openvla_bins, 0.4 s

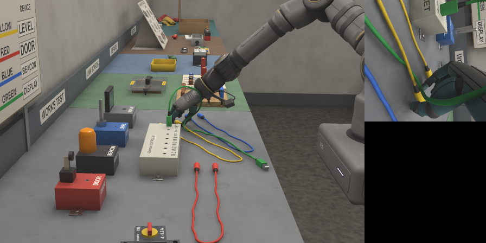R -9 3 1413, -25 69 67, -88 12 -46, 15, tips 12 20 104, 13 58 105, 5 37 62. Base. Camera 1290, 1 -96 -29

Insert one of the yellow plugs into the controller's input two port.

128 128 128 128 128 128 21 128 133 128 128 125 128 128 128 128 128 128 128
